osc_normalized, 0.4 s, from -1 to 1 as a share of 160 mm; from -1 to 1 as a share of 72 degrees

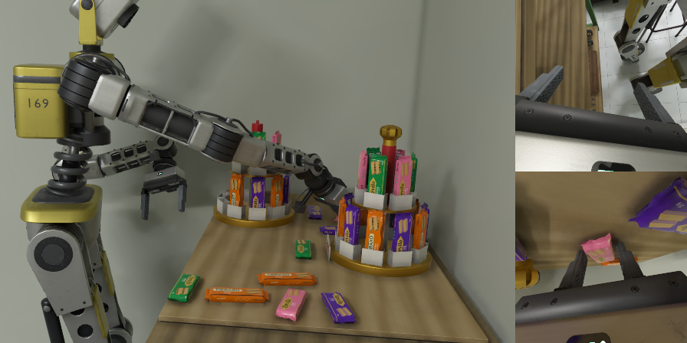R 705 -25 879, 66 25 -71, -36 93 0, 46. L 212 113 858, -5 -62 -78, -82 47 -32, 110. Base. Camera 180 -1387 1292, 19 96 -20, 98 -19 4

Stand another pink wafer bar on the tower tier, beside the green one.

[-0.001, 0.002, -0.003, 0.005, -0.003, -0.005, 0.27, 0.000, 0.000, 0.000, 0.000, 0.000, 0.000, -1.00, 0.000, 0.000, 0.000]
